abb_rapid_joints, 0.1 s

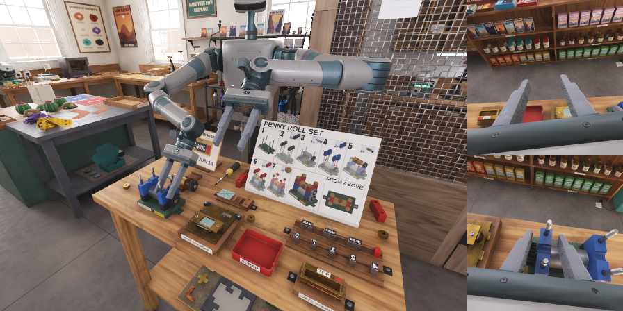R joints 73 8 -95 80 -150 72 86, 786 41 85, 70 0 -72, -1 -100 0, 48. L joints 87 53 -86 115 -144 73 75, 756 294 318, 82 7 -57, 8 -100 0, 58. Torso joints 813. Base. Camera 1173 557 538, -76 -46 -46, -51 86 -1
T_ROB_R: MoveAbsJ [73.3,8.1,-95.4,80.0,-150.3,71.6,86.1], vmax, fine, tool0;
T_ROB_R: g_MoveTo 48.5;
T_ROB_L: MoveAbsJ [87.3,52.5,-86.3,115.5,-143.5,73.0,75.1], vmax, fine, tool0;
T_ROB_L: g_MoveTo 58.4;
Set_torso [813.2];
Set_base [0.0,0.0,0.0];

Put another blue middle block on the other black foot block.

T_ROB_R: MoveAbsJ [73.3,8.1,-95.4,79.9,-150.1,71.6,86.0], vmax, fine, tool0;
T_ROB_R: g_MoveTo 51.9;
